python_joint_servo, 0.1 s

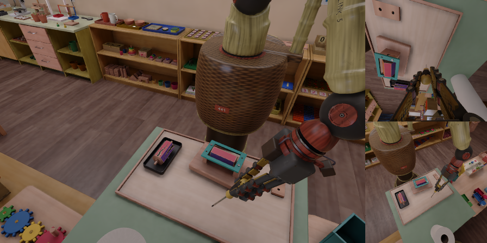R joints -31 13 62 69 -34 48 128, 541 170 863, 12 -42 -90, 95 31 -2, 24. Torso joints 263. Camera 853 170 1312, -67 -36 -65, -47 88 0
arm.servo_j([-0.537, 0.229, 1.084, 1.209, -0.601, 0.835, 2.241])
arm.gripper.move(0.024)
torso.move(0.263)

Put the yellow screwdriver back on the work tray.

arm.servo_j([-0.538, 0.413, 1.023, 1.042, -0.508, 0.937, 2.386])
arm.gripper.move(0.020)
